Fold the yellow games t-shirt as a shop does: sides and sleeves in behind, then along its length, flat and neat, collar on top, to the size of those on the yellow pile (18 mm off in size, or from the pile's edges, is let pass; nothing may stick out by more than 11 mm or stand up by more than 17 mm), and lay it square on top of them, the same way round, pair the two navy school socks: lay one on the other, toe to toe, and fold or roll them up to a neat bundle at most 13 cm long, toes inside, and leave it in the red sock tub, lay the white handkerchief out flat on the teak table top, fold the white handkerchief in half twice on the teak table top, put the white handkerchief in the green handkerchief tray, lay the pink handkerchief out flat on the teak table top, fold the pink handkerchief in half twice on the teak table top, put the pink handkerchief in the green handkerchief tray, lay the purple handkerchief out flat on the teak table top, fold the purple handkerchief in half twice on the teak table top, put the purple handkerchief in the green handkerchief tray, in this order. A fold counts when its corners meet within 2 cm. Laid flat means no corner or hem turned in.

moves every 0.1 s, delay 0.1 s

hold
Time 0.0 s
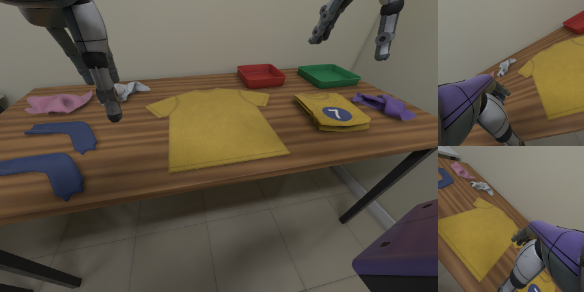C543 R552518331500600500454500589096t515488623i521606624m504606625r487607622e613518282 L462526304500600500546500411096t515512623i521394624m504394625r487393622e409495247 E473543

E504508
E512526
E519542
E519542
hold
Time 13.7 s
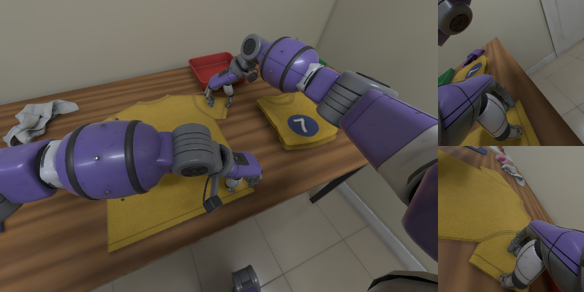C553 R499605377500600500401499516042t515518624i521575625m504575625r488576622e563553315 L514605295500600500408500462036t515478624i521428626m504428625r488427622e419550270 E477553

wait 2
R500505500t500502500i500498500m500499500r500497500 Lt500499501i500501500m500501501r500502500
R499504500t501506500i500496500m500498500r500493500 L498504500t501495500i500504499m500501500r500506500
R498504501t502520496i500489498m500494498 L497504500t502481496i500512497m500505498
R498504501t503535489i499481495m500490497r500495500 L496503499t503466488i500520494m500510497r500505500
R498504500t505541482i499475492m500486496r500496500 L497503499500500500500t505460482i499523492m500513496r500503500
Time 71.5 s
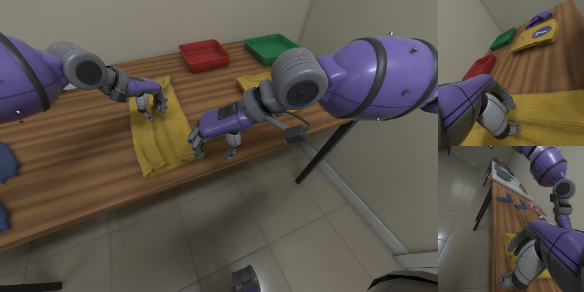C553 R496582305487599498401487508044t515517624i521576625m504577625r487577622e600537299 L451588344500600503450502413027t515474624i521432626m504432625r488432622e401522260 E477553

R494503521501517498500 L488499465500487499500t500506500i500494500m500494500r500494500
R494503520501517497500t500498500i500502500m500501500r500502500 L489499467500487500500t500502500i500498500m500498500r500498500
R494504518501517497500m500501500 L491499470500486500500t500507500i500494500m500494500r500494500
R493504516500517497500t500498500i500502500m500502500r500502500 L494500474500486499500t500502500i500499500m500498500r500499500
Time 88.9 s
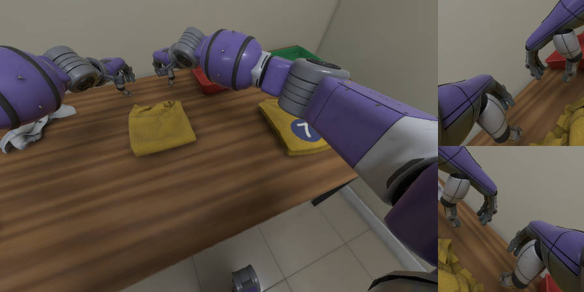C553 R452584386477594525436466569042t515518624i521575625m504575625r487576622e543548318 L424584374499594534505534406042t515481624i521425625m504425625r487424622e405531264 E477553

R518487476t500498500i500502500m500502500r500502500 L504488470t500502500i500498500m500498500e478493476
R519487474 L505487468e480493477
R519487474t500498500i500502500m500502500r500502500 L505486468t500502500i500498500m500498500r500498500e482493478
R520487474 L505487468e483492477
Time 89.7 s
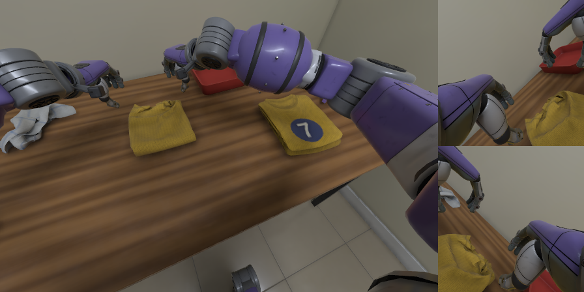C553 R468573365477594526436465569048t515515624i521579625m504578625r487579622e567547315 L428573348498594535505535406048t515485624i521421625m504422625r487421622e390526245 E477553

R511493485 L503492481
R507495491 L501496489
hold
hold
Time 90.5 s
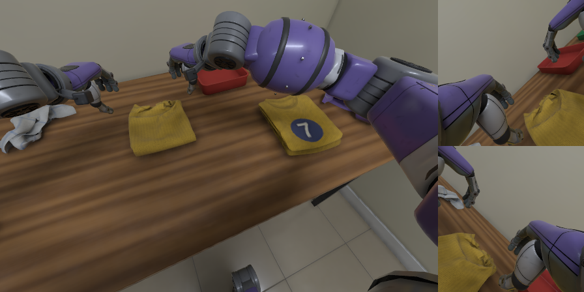C553 R473570357477594525436466569049t515515624i521579625m504579625r487579622e573546313 L430570339498594534505534406049t515485624i521421625m504421625r487420622e387525239 E477553

R504511473501502501500t500502500i500498500m500498500r500498500 L515511479502498500500t500498500i500502500m500502500
R505513469502502501500t500505500i500497500m500498500r500497500e508508493 L517513477502498500500t500495500i500503500m500502500r500503500
R505514468502502501500t501516497i500490499m500494499r500495500 L517514476502498501500t501484497i499510499m500506499r500505500
R504516470502502502500t500503500i500496500m500495500 L516516477502497501500t500497500i500504500m500504500
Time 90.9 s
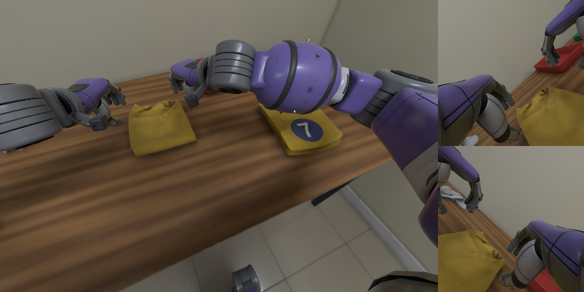C553 R475575345476593528439463570042t515519624i521575625m504576625r487577622e577550311 L436575330497593537507537407042t515481624i521425625m504424625r487424622e385529236 E477553

R504519472501503502500t501509498i500494499m500496499r500494500 L515519479502497500500t501492498i500506499m500504499r500505500
R503519478501503502500t499496501i500500501m500499500r500498500 L512519484502497500500t499504501i500500501m500501500r500502500
R502519485502502501500t500500501i500499500r500497500 L508519488502498500500t500500501i500501500r500503500
R501520492502502501500t500510498i500493499m500496500 L505520493502499500500t501489497i500507498m500504499
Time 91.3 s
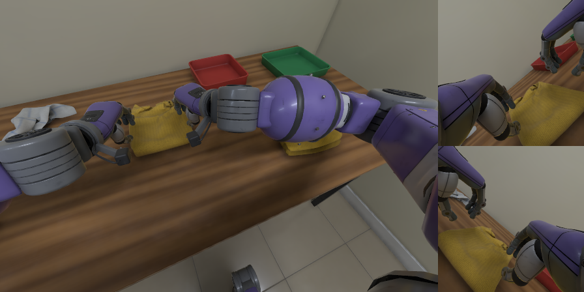C553 R476582334474591531443459571026t516529623i521568625m504571625r487571622e578557307 L442582322495591540511540409027t516472623i521432625m504429625r487429622e386536236 E477553

R500520497t500498501i500499500m500500501e500508496 L502520498501499500500t500502501i500501500m500500501e502511502
R500520499t500508498i500495499m500497500 L500520500t500491498i500506499m500503500e503508503
R500517501t499493502i500504501m500499501 L500518500t499507502i500496501m500501501
R500516500t500495501m500499500 L500517500
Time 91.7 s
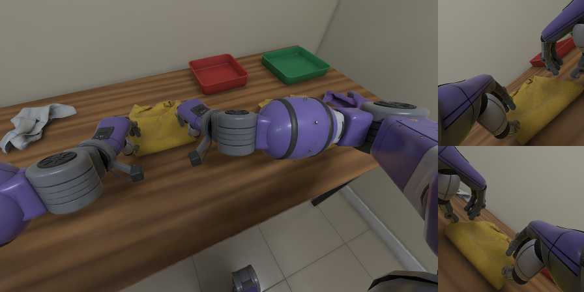C553 R477591332474591534445458572022t515530624i521565625m504569625r487569622e579561305 L443591320494591542513542410022t516470623i521435625m504430625r487431622e387541236 E477553

R500516500 L500516500
R500513500 L500513500
R500510500t500499500 L500509500
L500505500t500501500
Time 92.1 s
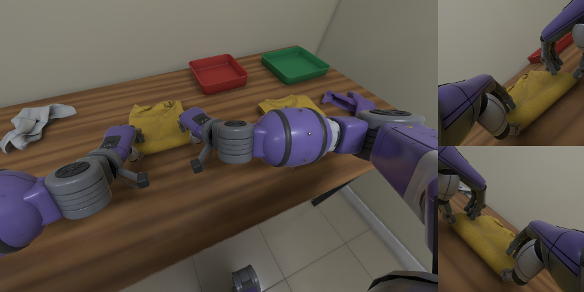C553 R477597332474591533445458572028t515526625i521568626m504568625r487569622e579564303 L443597320495591541513542410027t515474624i521432625m504432625r487431622e388545236 E477553

hold
R500500500
L500500500
hold
R500501500 L500501500
R500504500 L500504500
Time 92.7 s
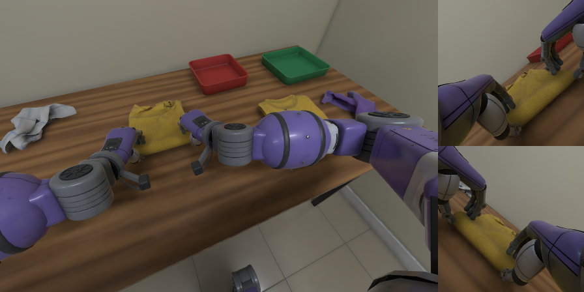C553 R477599332474591533445458572028t515525624i521568626m504568625r487569622e579565303 L443599320494591542513542410028t515475624i521432625m504432625r487431622e388546236 E477553

R499509501 L500508500
R499511501 L500511500
R500511501 L500511500
R500511501 L500511500
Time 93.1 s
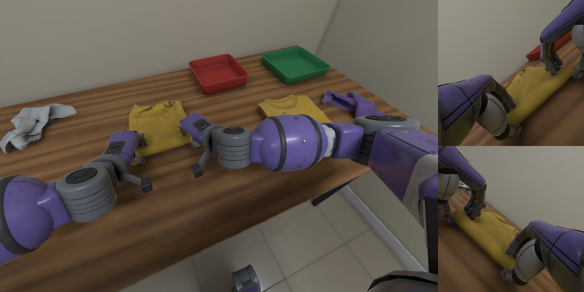C553 R476602332474591533444458572028t515525624i521568626m504568625r487569622e579567302 L443602320494591541513542410028t515475624i521432625m504432625r487431622e388548236 E477553

R500511501 L500511500
R500509502 L499509501
R499506503t500495501 L499506502
R499504503t500493502 L498504502t501506502
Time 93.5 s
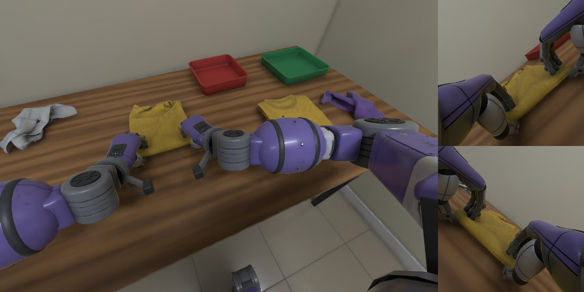C553 R476604332474590534444457571023t515530623i521568626m504568625r487569622e579568302 L443604320495591542512542410024t514470623i521432625m504432625r487431622e388550237 E477553

Rt500497502i500497500m500497500r500497500 Lt501504502i500502500m500502500r500502500
R499504503t501503500i500495499r500493500 L499504502t501499500m500502499r500506500
R499505504t502515495i499489497m500494498r500493500 L499505504t502484496i500510498m500507498
R498505505t504530487i499481493m501490496r500494500 L499504505t504469487i499519494m500511496r500505500
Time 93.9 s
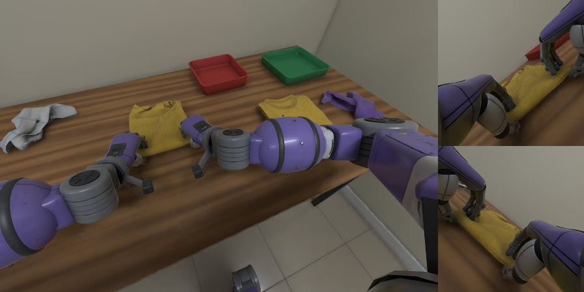C553 R476604333474591533444458572018t515532623i521565625m504566625r487565622e578567302 L443604320495591542512542410021t515469623i521433625m504433625r487435622e388549236 E477553

R498502503t505536481i499478491m501488495 L499502504t505464481i499523491m500513495
R499501502t503528484i499481492m501490496 L499502502t504471483i499521491m500512495r500503500
R499503502i499479491m500490496r500498500 L499504502t504473485m501511496
R499504502t503525485i500477490m500489496r500498500 Lt504473484i500522491m501512496r500503500
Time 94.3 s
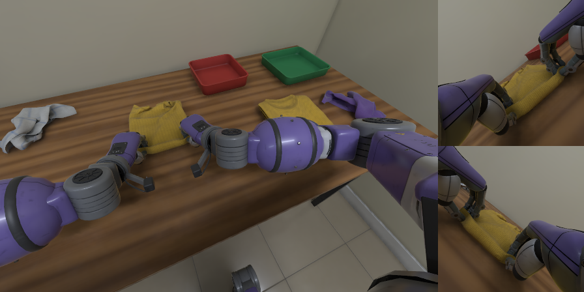C553 R475604334474590534445457571000t517546619i518561624m505562624r487560622e578568302 L443605322495591542512542410002t516456620i520438624m504439623r487439622e389550237 E477553

R499504502t504525485m500488496r500497500 L499504502t504472484i500523491m501512496r500503500
Rt504526485i502476490 Lt504472483m500513495
R500504500t501527484m500487495r500498500 L500504500t503471483i496524490m500514495r500503500
Ri494477490r500498500 L499505500t504470482
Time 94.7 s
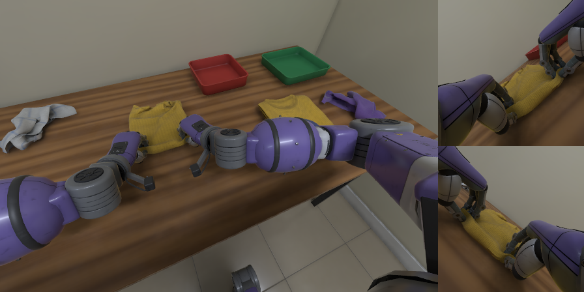C553 R475605334474590534445457571000t519546619i524560625m504561624r487557622e577568302 L443605322495591542512543410002t517456620i522439625m504440624r487442622e389550237 E477553

R501504501t503527484i497474489m501487495r500498500 Li497525489r501503500
R501505501r500498500 Lt502469481m501514494
Rt504528483i500473488m502487495r500498500 Lt502468481m501514494r500503499
Rt504529482m501486494r500497500 Li496525489
Ri499473487
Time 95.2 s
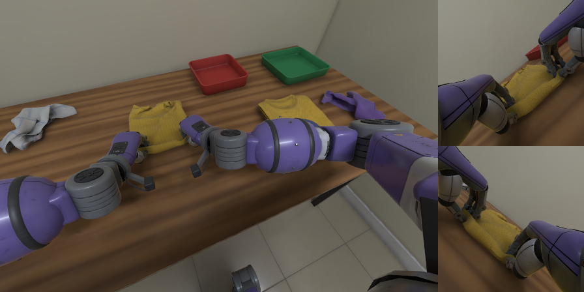C553 R475605334473590534445457571000t517546620i521560625m504560625r487555622e577569302 L443605322494590542512543410001t518456620i523439625m503440625r488444622e389550237 E477553

R501504501 Li497526489m501515494
Rt504530482m501486494 L499504500i498527488
Lr501503500
Ri499472487 Lt504467480
Rt504530481m501485493 Li498527488m503515493
hold
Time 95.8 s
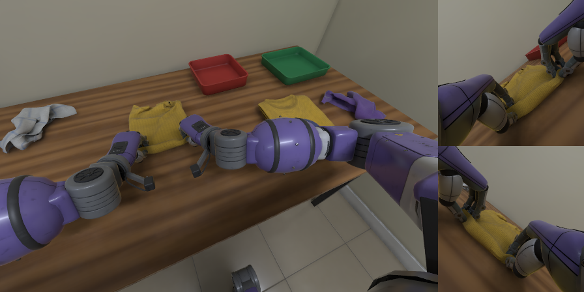C553 R475605334473590534445457571000t517547620i521561626m503560625r487554622e577568302 L443605322495590542512543410001t517456621i522439625m502441625r487445622e389550237 E477553

Rr500498499
Li500528487m500516493
Lr500502499
hold
Rr501499500
R501504501
R501499501 L499500500t504466479
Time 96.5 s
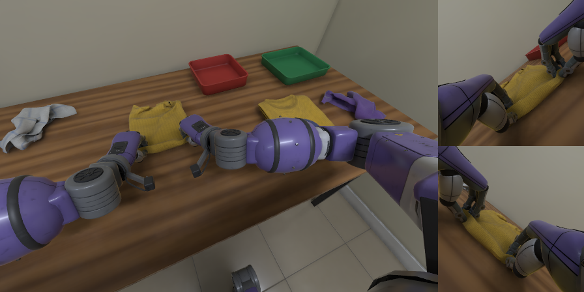C553 R475605334473590534444457571000t516547620i520561626m502559625r487553622e577568302 L443604322494590542512543410001t517456621i520439626m504441626r487446622e389550237 E477553

R501492502498501499500 L499493500498500500500
R500486503498501498500 L498487501
R499483503 L498483502499501500500r500502500
R499480502499501499500 L499480503498501500500
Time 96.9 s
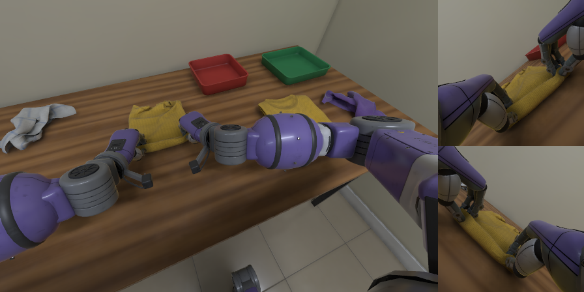C553 R475602334475591533445459572000t516547620i520561626m502558625r488552622e577567303 L443602322494591541512541410000t517456621i520439626m504442626r487446622e389548237 E477553

R499478503498501499500i499471487 L499478504498501500500
R498476504498501499500 L498477504498501500500e496481502
R498475505499501499500t504531480i499471486 L498475504498501500500i500529487
R498473505499502499500i498471486m502487494r500499500e493485511 L498474504498501500500
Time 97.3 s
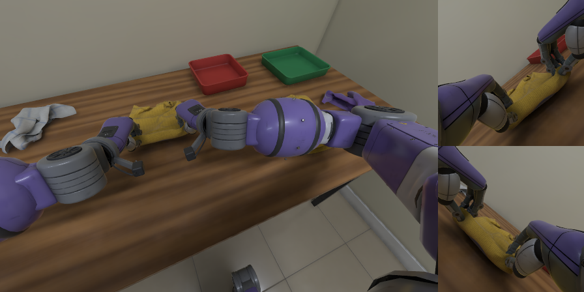C553 R475593336477592531445461574000t517546621i522560626m503557625r488552622e575563306 L442593323495592539511539409000t517456621i520439626m504442626r487447622e387542237 E477553

R498472505498502498500 L498473505498501500500
R497471506497501498500m502487494 L497471506497501499500m501516492r500502499
R497470508497500498500i499470486 L496470507496500499500t504465478
R497470509496500497500 L496469509496500500500e501476505
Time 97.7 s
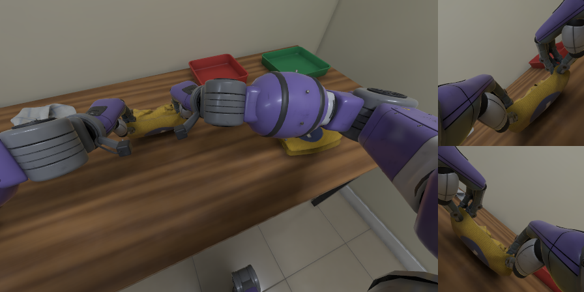C553 R474581338479593529446464576000t517546621i520560626m503557625r488551622e572557310 L441581325496593535509536407000t517456622i520440626m504442626r487447622e386534238 E477553

R496469510496500497500 L497469510495500500500e502474506
R496469509496500497500t504532480 L497469509495500500500e503476506
R496469508497500497500m501486493 L497469509496500499500e503480505
R496469508497500497500e488480509 L497469507496500499500e504481504
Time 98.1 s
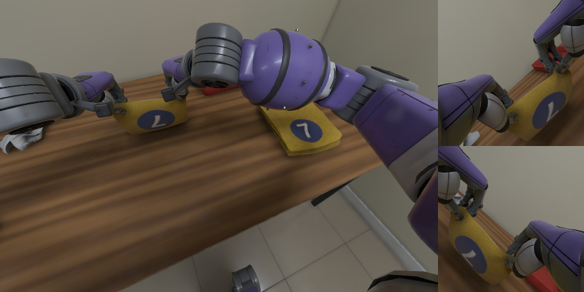C553 R472568342483596523444471578000t517546621i521560626m504557625r488551622e567549315 L440568329497596529510529405000t518457622i520440626m505442626r487448622e387524240 E477553

R496468507497500498500t504533479r500499500e489478507 L497468506496500500500e504480504
R498469505497500498500e490479506 L498470506496500500500e504481505
R498473504497500498500i498470485 L499473505496500500500e505483504
R498473504497500498500 L499472504497500500500
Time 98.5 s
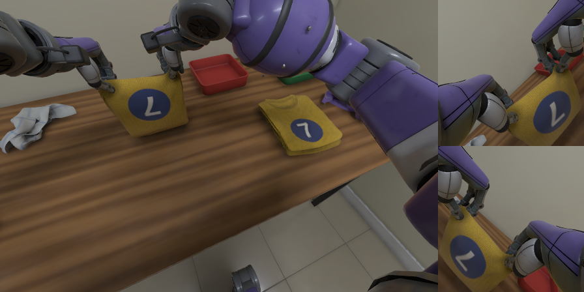C553 R471554344487597519443477579000t517546621i521560626m505557625r488550622e562540318 L438555332497597523510523403000t518457622i520440626m505442626r487448622e389516242 E477553

R498473504 L499472503497500500500
R499475503498500499500 L499475503
R499478502498500498500 L499478503498500499500
R499480502 L499480502498500499500
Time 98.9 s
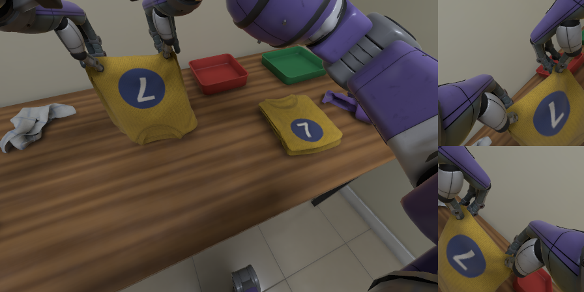C553 R470543346489598515443481580000t517546621i522560626m505557625r488550622e558534320 L438543333497598519510519402000t518457622i520440626m505443626r487448622e391510243 E477553

R499483502499500499500 L499483501498500500500
R500489501 L500488501
R500495500
hold
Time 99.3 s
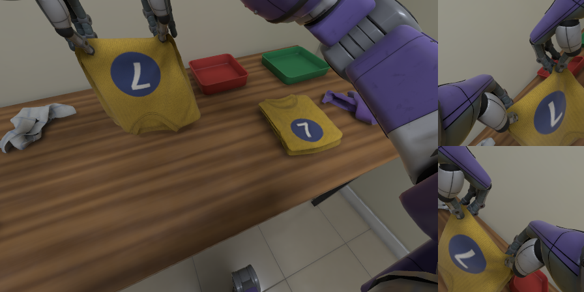C553 R470536346491599514442483580000t517546621i522560626m505557625r488550622e555529320 L438536334498599517510517402000t518457622i520440626m505443626r487448622e393506244 E477553

hold
hold
hold
hold
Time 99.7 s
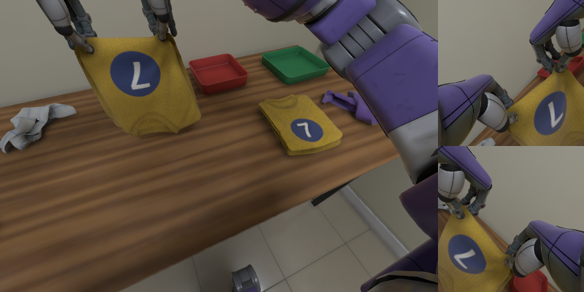C553 R470536346491599514442483580000t517546621i522560626m505557625r488550622e555529320 L438536334498599517510517402000t518457622i520440626m505443626r487448622e393506245 E477553

hold
hold
hold
hold
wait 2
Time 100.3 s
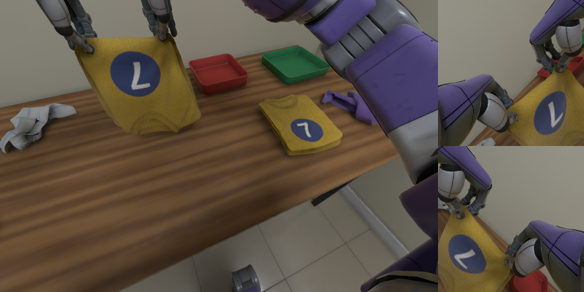C553 R470536346491599514442483580000t517546621i522560626m505557625r488550622e555529320 L438536334498599517510517402000t518457622i520440626m505443626r487448622e393506244 E477553

hold
hold
R497500494499501500500 L496501496500501500500
R494500487500502500500 L493501491500503500500
R492501482500502500500 L490501487500504500500
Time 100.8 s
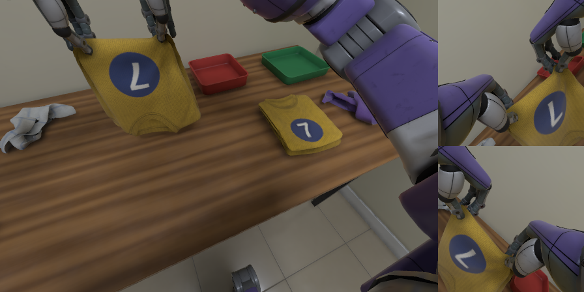C553 R469536345490599513443484581000t517546621i522560626m505557625r488550622e555529320 L437536333498599517509517402000t518457622i520440626m505443626r487448622e392507244 E477553

R491501481500502500500 L489501486500504500500e490502482
R490501480500502500500 L488502486500504499500e491502482
R489501477500503500500 L487501485500505499500
R488502474500503500500 L486502482500506500500
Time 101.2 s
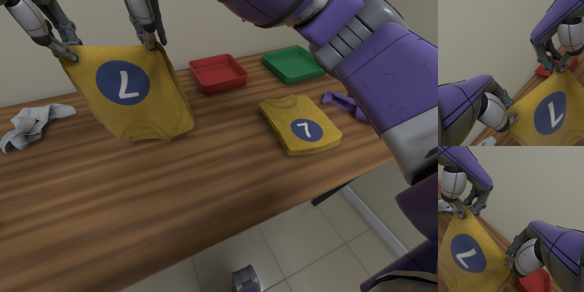C553 R465537336491599514446483582000t517546621i522560626m505557625r488550622e550529321 L432537327499599517503517402000t518457622i520440626m505443626r487448622e388508236 E477553

R487502473500503500500e482493500 L485502481500506500500
R487502472500503500500e483483499 L485502481499506500500
R486502471500503500500e483477498 L484502480499506500500
R485501470500503500500e484471497 L483502479500507500500
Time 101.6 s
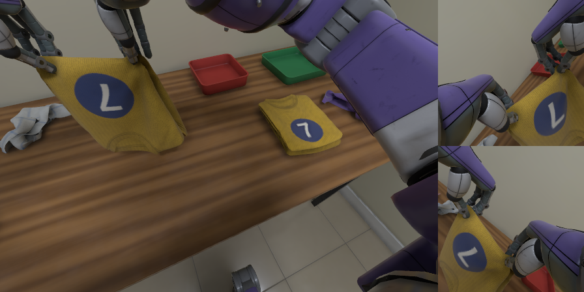C553 R460538325491599515450483585000t517546621i522560626m505557625r488550622e543525321 L426538319501599517494517402000t518457622i520440626m505443626r487448622e384511226 E477553

R484502469500503500500e480470495 L483502479500507500500
R484502468500503500500e478468492 L483502478500507500500
R484502469499503500500e476470490 L484502478500507500500
R484502469499503499500e475471488 L484503479499507499500
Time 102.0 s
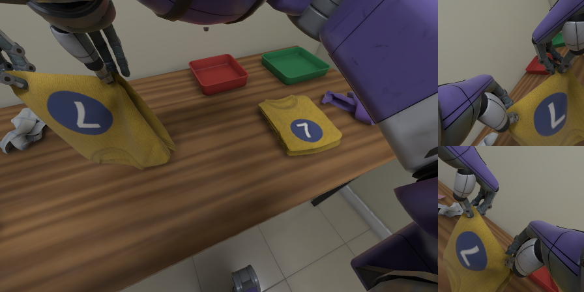C553 R453539311492598516454482587000t517546621i522560626m505557625r488550622e535513319 L419539309503598517484518403000t518457622i520440626m505443626r487448622e381515215 E477553

R483501469500504500500e474466484 L484502479499507499500
R484502470500504500500e474467481 L484502480500506500500
R485502471500503500500e476470480 L485501480500506500500
R485502471499503500500e476474479 L485502480500506500500
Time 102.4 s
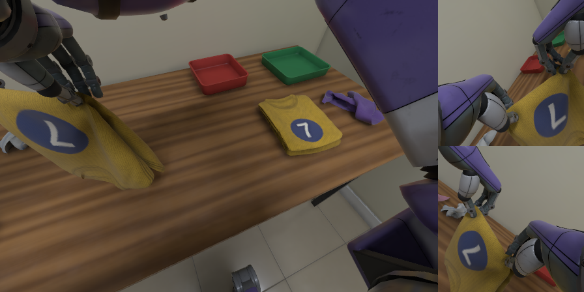C553 R446540298493599516459483589000t517546621i522560626m505557625r488550622e524499312 L412540300505598517474518405000t519457622i520440626m505443626r487449622e380518204 E477553

R486501473499503500500e475484481 L486502481500506500500
R487501475500502500500 L487502483499506500500
R487501476500502500500 L488502484499506500500
R488501479500502500500e480490482 L490501486500505500500
